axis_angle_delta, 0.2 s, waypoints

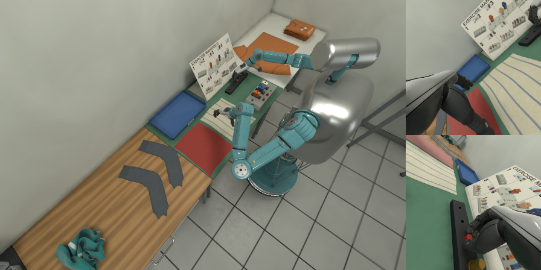R 595 -173 45, 5 6 -100, 64 76 8, 12, tips 15 33 124, 24 59 126, 6 60 125. L 425 259 158, 0 0 -100, -100 0 0, 96, tips 15 12 123, 21 -106 124, 4 -106 125. Base. Camera 141 807 1064, 31 -37 -87, -78 -62 -1

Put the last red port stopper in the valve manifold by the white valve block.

right position: 0.0 0.0 -0.3; gripper: 0.8; thumb: 0.0 0.3 -0.1; index: -0.1 -0.3 -0.1; middle: 0.0 -0.2 -0.1
left position: 0.0 0.0 0.0
